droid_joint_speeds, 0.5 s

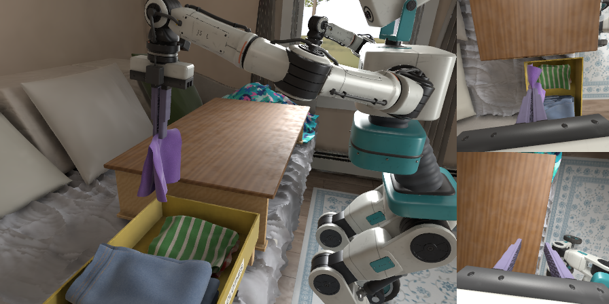R joints 125 78 -97 127 -74 102 -41, 345 -328 912, 13 0 -99, -99 -2 -13, 60. L joints 107 48 -88 54 89 -102 -79, 576 445 933, 11 0 -99, -99 -8 -11, 3. Torso joints 204. Base. Camera 193 1060 1184, 30 -87 -39, -94 -33 2

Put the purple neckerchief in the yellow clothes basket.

[0.01, -0.01, 0.01, -0.01, 0.01, 0.01, 0.00, 0.53, -0.05, 0.06, -0.10, 0.00, 0.04, 0.20, -0.17, 1.00, -0.005, 0.000, 0.000, 0.000]
